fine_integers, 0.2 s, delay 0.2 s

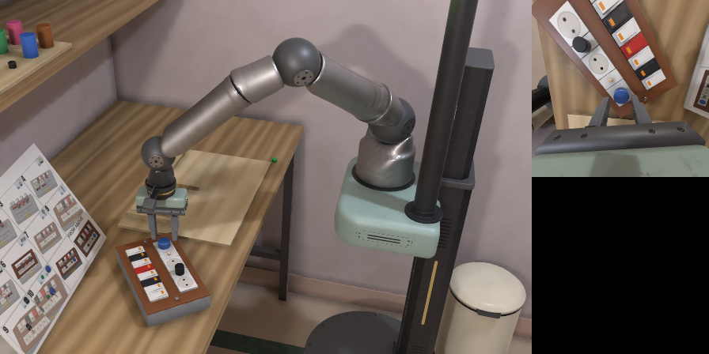R 524 325 81, 0 0 -100, 98 19 0, 38. Base. Camera 23 1431 996, 19 -83 -53, -97 -24 2
52423,32547,8080,19979,24193,7,3839,0,0,0

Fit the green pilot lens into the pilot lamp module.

49947,23325,9494,19841,24285,-116,2939,-1,0,0
